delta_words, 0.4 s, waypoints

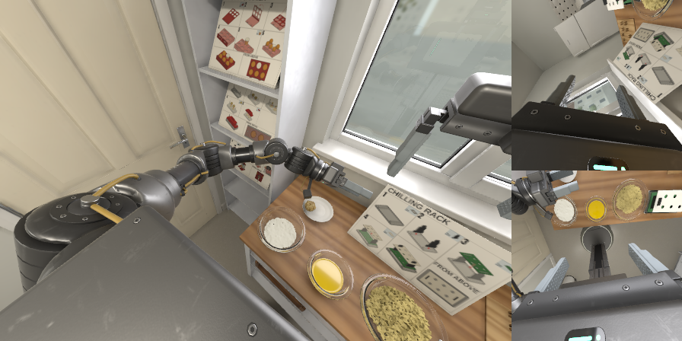R 253 173 142, 0 100 0, 83 0 -56, 110. L 314 412 308, 84 17 -51, 23 74 63, 76. Base. Head 34 46. Camera 837, 0 72 70, 100 0 0

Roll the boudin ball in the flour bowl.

R near 1 tipaway 0 L right 1 near 1 B500500558 E500500
